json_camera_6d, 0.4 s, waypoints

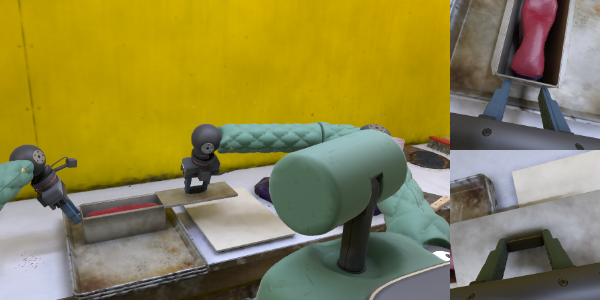R -94 121 1324, -19 74 65, 91 -11 39, 50. L -433 188 1186, 43 76 48, 40 31 -86, 42. Base. Camera 682, 3 -94 -33
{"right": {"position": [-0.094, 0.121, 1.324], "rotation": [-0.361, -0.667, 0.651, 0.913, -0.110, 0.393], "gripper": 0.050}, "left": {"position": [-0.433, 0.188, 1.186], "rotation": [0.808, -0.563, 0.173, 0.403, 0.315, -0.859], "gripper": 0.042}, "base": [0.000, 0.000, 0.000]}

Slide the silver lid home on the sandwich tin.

{"right": {"position": [-0.240, 0.138, 1.261], "rotation": [-0.361, -0.668, 0.651, 0.913, -0.110, 0.394], "gripper": 0.040}, "left": {"position": [-0.432, 0.188, 1.186], "rotation": [0.809, -0.562, 0.172, 0.403, 0.316, -0.859], "gripper": 0.042}, "base": [0.000, 0.000, 0.000]}
